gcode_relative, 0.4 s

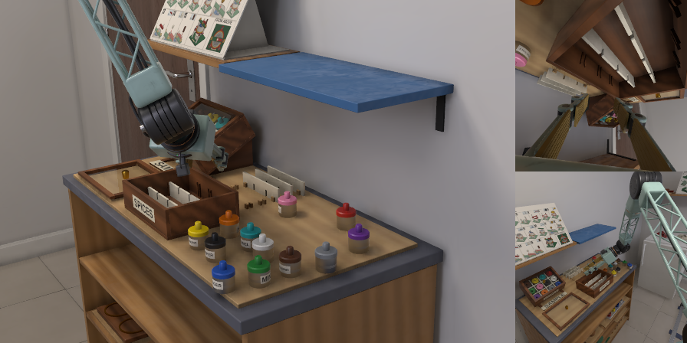R 805 -303 947, 55 64 -54, -73 68 6, 66. Base. Camera 58 -1771 1480, 49 81 -33, 85 -53 -4

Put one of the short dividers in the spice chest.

G91 G1 X67.3 Y-0.2 Z-25.0 A-6.0 B5.5 C-24.3 S134.8
